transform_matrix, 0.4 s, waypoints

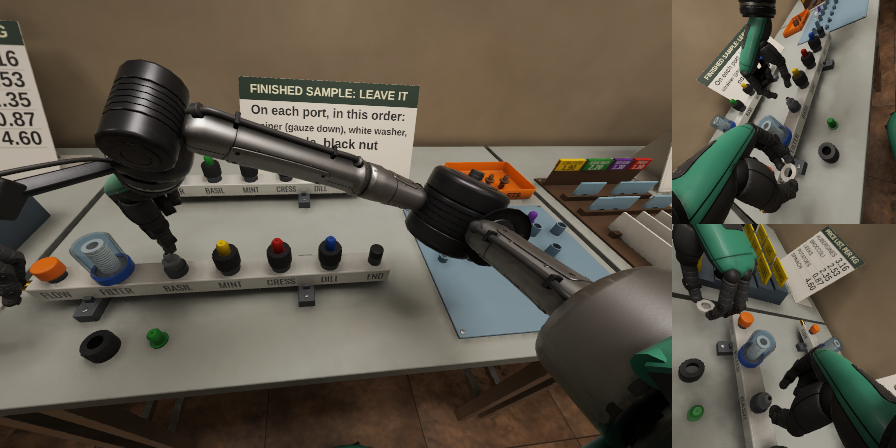R 464 114 125, 0 0 -100, 82 58 0, 13, tips 15 27 125, 15 67 125, 7 43 74, -10 41 65, -22 40 59. L 416 288 118, 0 -1 -100, -54 84 -1, 18, tips 15 -29 124, 24 -63 126, 6 -63 125, -10 -42 57, -22 -41 52. Base. Head -19 36. Camera 149 -28 408, 67 -26 -69, -32 -95 5
right matrix: -0.575 0.818 0.003 0.464 0.818 0.575 0.002 0.114 -0.001 0.004 -1.000 0.125; gripper: 0.013; thumb: 0.015 0.027 0.125; index: 0.015 0.067 0.125; middle: 0.007 0.043 0.074; ring: -0.010 0.041 0.065; little: -0.022 0.040 0.059
left matrix: -0.844 -0.537 -0.005 0.416 -0.537 0.844 -0.013 0.288 0.011 -0.008 -1.000 0.118; gripper: 0.018; thumb: 0.015 -0.029 0.124; index: 0.024 -0.063 0.126; middle: 0.006 -0.063 0.125; ring: -0.010 -0.042 0.057; little: -0.022 -0.041 0.052
base: 0.000 0.000 0.000
head: -0.330 0.620

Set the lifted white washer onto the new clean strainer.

right matrix: -0.574 0.819 -0.002 0.446 0.819 0.574 -0.002 0.058 0.000 -0.003 -1.000 0.156; ring: -0.010 0.040 0.066; little: -0.021 0.039 0.060
left matrix: -0.843 -0.537 -0.004 0.429 -0.537 0.843 -0.013 0.218 0.010 -0.009 -1.000 0.132; gripper: 0.003; thumb: 0.016 -0.035 0.123; index: 0.024 -0.061 0.125; middle: 0.006 -0.060 0.124; ring: -0.011 -0.042 0.057; little: -0.021 -0.041 0.052
